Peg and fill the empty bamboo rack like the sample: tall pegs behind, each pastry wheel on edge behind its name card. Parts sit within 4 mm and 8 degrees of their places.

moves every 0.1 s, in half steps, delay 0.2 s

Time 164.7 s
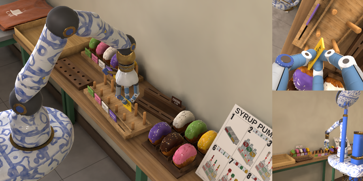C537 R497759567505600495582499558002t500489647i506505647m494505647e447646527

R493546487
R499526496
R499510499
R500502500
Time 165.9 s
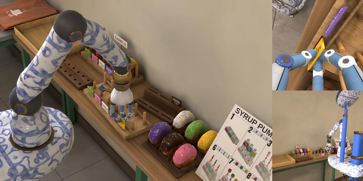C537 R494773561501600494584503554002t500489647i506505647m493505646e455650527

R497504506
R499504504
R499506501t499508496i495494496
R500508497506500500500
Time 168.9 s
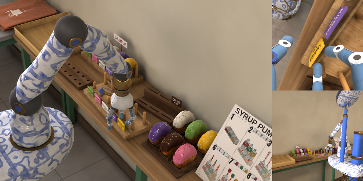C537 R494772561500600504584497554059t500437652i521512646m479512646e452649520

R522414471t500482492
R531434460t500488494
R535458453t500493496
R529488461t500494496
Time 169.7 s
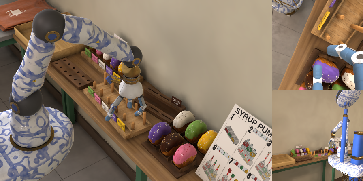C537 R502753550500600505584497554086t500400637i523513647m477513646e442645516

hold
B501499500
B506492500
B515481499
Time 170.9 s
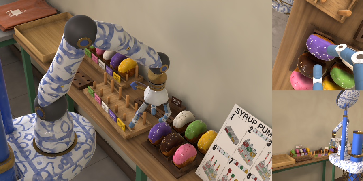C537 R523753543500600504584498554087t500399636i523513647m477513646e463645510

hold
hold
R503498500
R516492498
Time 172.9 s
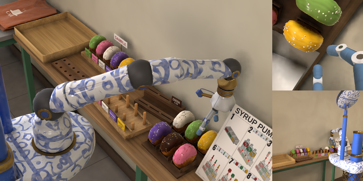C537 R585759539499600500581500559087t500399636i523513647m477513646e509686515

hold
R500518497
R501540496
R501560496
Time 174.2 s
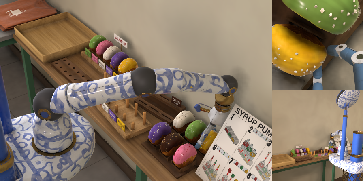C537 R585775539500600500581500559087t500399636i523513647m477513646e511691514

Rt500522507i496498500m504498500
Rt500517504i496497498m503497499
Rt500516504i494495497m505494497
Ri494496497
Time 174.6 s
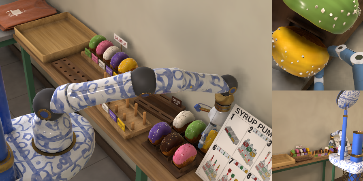C537 R585774539500600500581500559075t500417644i522515648m478516648e511691514

R500500500i495496498
R500486500t500512503m505494498
R500470500
R499452501
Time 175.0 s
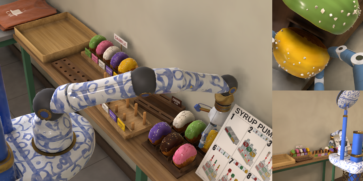C537 R585774539500600500581500559073t500421644i521516647m478517647e511691514

R496440501
R486422506500502500500
R472410512
R449412523e460434492
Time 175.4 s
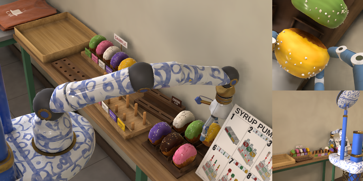C537 R584762539500600500581500559071t500422645i520516647m478517647e508684515

R430428532500502500500
R413456538
R402480544500502503500
R397496545500502503500
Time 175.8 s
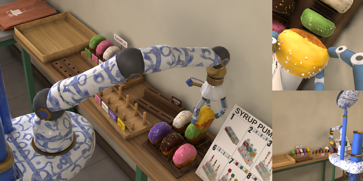C537 R571747545502600500582499558070t500423645i520516647m479517647e497669513

R396500547500504503500
R396500547
R396500547e444456509
R396500547500502503500e445462511
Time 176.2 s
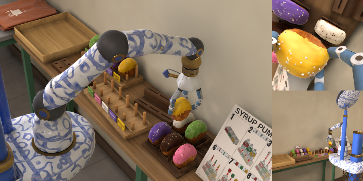C537 R549746555501600500583499556069t500424645i520516647m479516647e484656515

R396500547
R396500547501502501500
R397504545501502501500
R411516539500502503500
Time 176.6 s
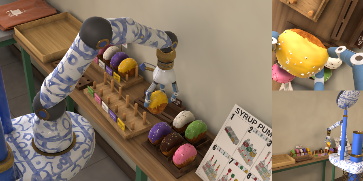C537 R528746565501600500584499555069t500424645i520515647m479516647e471648518

R430530532500502503500
R459536519
R483534509
R497520503
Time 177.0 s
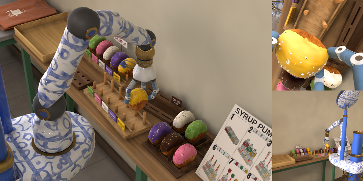C537 R513752572501600500584500554068t500424645i520515647m479516647e465645522

R500508500
hold
hold
R500506503500496500500
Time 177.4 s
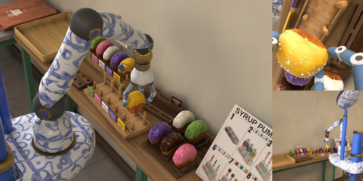C537 R513755572500600500584500554068t500425645i519515647m479516647e467646522

R500514503500494500500
R500530503500494500500
R500542500
R500550500e538520501
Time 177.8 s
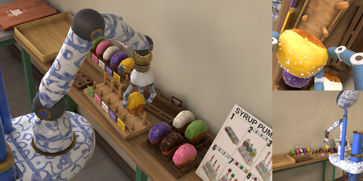C537 R513758572500600500583500556068t500425645i519515647m480516647e470647523

R499550499
R500540497
R500528500
R499518501
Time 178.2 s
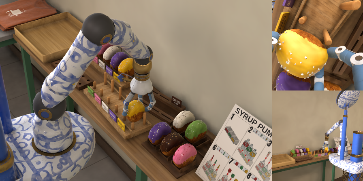C537 R513768572500600500582500557068t500425645i519515647m480516647e477651524

R500512500
hold
hold
hold
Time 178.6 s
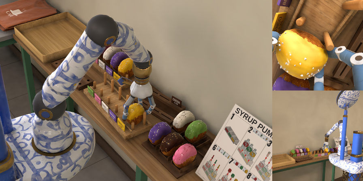C537 R513771572500600500582500557067t500425645i519515646m479515647e479652524

R500500500
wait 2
Rt500502501i501501500m499501500
Rt500498500
hold
Rt500497499i502500500m498500500
Rt500496499
Rm498499500
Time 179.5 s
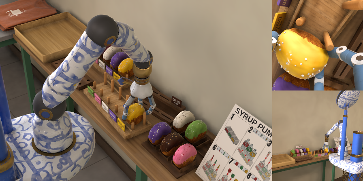C537 R513771572500600500582500557072t500422645i520516646m478517647e479652524

Ri501500500m498500500
Ri501501500
Rm499501500
hold
Ri501501500m499501500
Rt500501501
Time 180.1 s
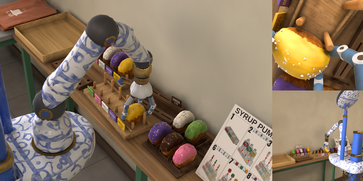C537 R513771572500600500582500557077t500418644i522517647m475517647e479652524

Rt500496500i504503500m494504499
R499498499m492505499
Rt500494499m494503500
R499498499t500493498i503500500m499499500
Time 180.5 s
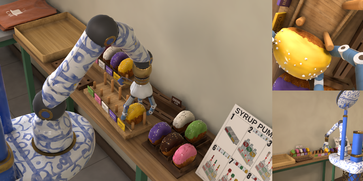C537 R513771572500600500582500557085t500415644i525519647m471520647e478652524

Rt500492497i502498500m501497500
R500498500t500492496i502498500
Rt500493496m501498500
R500496500i501499500
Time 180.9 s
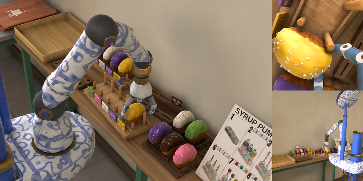C537 R512770572500600500582500557093t500406641i528518647m469519647e478652524

R500484500t500498499m500499500
R500464500
R501438499
R507424493
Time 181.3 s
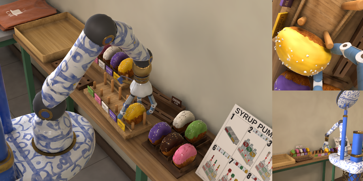C537 R512767572500600500582500557096t500402639i529517647m469518647e476650523

R525426477
R545442463
R564468448500498500500
R575492439500496500500e532516467
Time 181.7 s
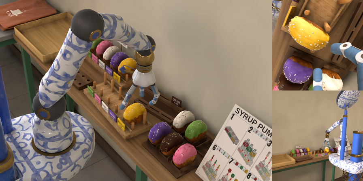C537 R517752568500600500582500557096t500402639i529517647m469518647e467646520

R578506437e543524464
R574512438
R561524448
R546536461499498499500
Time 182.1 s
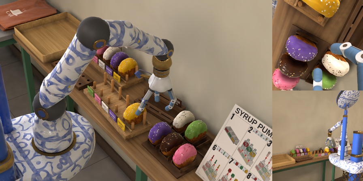C537 R533752555500600501581500558096t500402639i529517647m469518647e475650513

R525536480
R508526494
R499514499
R499504499500500500500
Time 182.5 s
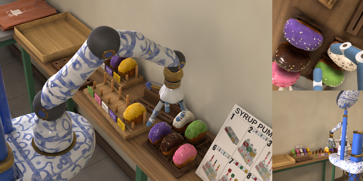C537 R539759550500600500581500559096t500402639i529517647m469518647e481654511

R500500500
hold
Rt500499500i494496500m508495500
Rt500497498
Ri495497500
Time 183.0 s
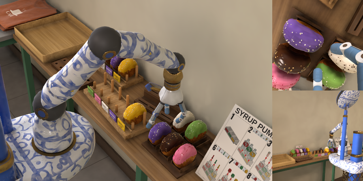C537 R539760550500600500581500559095t500402639i529517647m469518647e481655511

Rt500499499
Rt500499499
hold
hold
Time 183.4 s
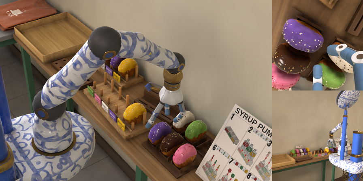C537 R539760550500600500581500559087t500399636i523513647m477513647e481655511

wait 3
R500518500
R499538501500498500500
R499554501
R500560500
R500550500
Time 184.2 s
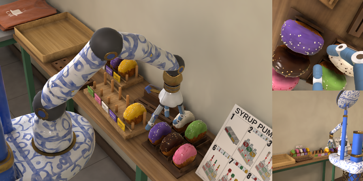C537 R539765550500600500580500560087t500398636i523513647m477513647e485657512

R500534500
R499516499
hold
hold
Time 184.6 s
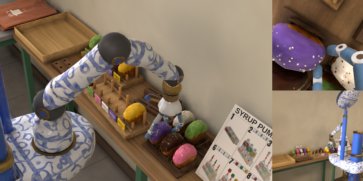C537 R539774550500600500580500560087t500398636i523513647m477513647e489660512

hold
Rt500525510i495498500m505497500
hold
Rt500520507i495497500
Rt500515503i496497498m504497498
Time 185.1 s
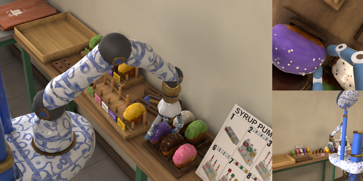C537 R539774550500600500580500560077t500411643i521513647m479512647e488660512

Rt500515504i495495497m506495497
Rm505494497
hold
Ri495495498
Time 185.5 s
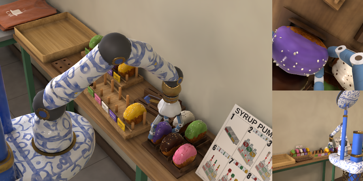C537 R539774550500600500580500560073t500417644i521515647m480516647e489660512

R500494500
R500480500
R500466500e486488492
R500454500e480486492
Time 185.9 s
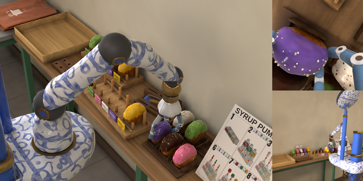C537 R539774550500600500580500560071t500419645i520516647m480516647e488659512

R494442506t500509502m504495498
R485426516500502500500
R471420530
R457426544500504500500
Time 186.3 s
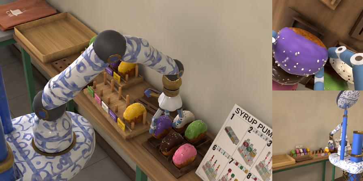C537 R538763551500600500580500560070t500421645i519516647m480515647e481654512

R446438556
R439448563500504503500
R433462569500504503500
R432476573e471486524
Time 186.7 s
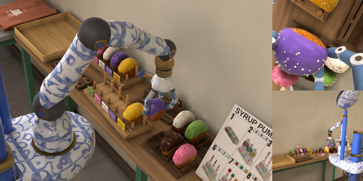C537 R529748561501600500582499558069t500421645i519516647m481515647e470647518

R430490575500502500500m505495498e481490523
R429504573501504501500
R436522566m503496498
R448540553500502503500
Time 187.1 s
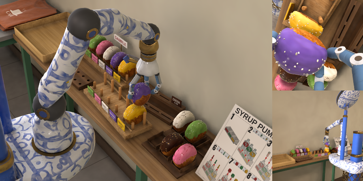C537 R514744576501600500583499555068t500422645i519515647m482515647e464645523

R467546534
R483540517501502501500
R496526504
hold
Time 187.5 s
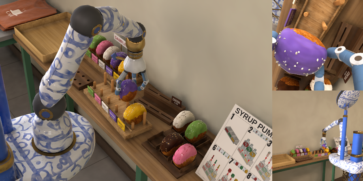C537 R505752586500600500584500554067t500422645i519515647m482514646e469647528

R500502500
hold
hold
R501504499m503495499
R503512500500502500500
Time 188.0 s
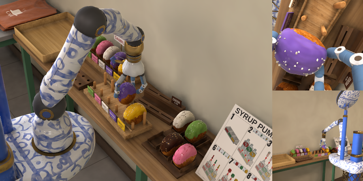C537 R504755586500600500584500554066t500423645i518515647m482514646e469647528

R503528500
R500542500m502496499
R500550500
R500548500
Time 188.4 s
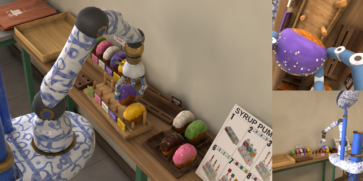C537 R505759586500600500585500553066t500423645i518515647m482514646e473649529

R500540500
R499528499e520514505
R499518499
R501510499
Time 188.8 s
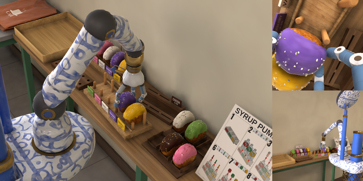C537 R505769586500600500585500553066t500423645i518514647m482514646e478652532

R500504500
hold
hold
Rt500502501i501501500m499501500
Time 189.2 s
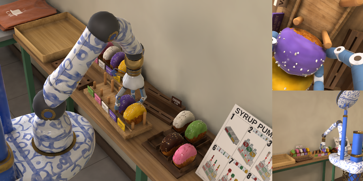C537 R505771586500600500585500553065t500423645i518514646m482514646e479653532

Rt500498500
Rm498500500
Rt500497499i502500500m498499500
Rt500496499i502499500m498499500
Ri502500500m498499500
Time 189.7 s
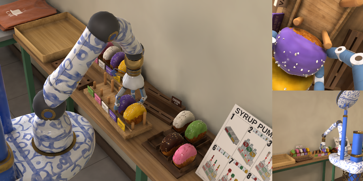C537 R505771586500600500585500553070t500420645i519515646m480515647e479653532

R500500500
Rt500499500i501501500m499501500
hold
hold
Ri501501499m499501499
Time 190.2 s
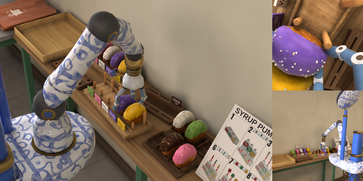C537 R505771586500600500585500553075t500416644i521515647m478515647e479653532

Rt500499500
Rt500502501i503499500m499501500
Rt500499500i504499501m497501501
Rt500498499
Rt500497499i503500500
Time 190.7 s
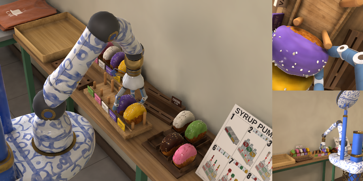C537 R505771586500600500585500553078t500416644i524515646m477517646e479653532

Rm498501500
R500500500t500500501i502501500m498500500
Rt500501501i502501500
Rm498499500
Rt500499500i502501500m498500500
Rt500499500i502501500
hold
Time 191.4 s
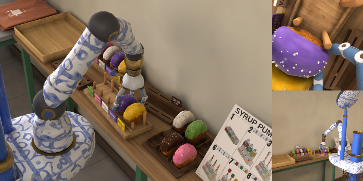C537 R505771586500600500585500553086t500412644i529516646m472517647e479653532

Rt500498499
Rm499500500
Rt500493497
hold
R499498499t500494497
R499496499t500496498
R499494499
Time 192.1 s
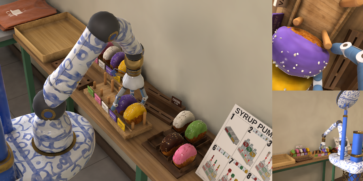C537 R505771586500600500585500553092t500405641i530517646m471517647e479653532

R500484500
R501466501
R504438501
R510418498
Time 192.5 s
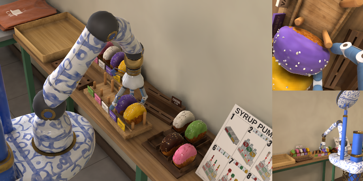C537 R505768586500600500585500553095t500402639i530517646m471517647e477651531

R532422490
R562444482500498500500
R587470473
R601490470497496500500e552530481
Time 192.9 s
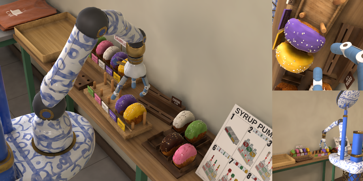C537 R509753585500600501585500553095t500402639i530517646m471517647e471648527

R606500469499496499500e562536482
R607502467500496500500
R607500467
R606500469500496497500
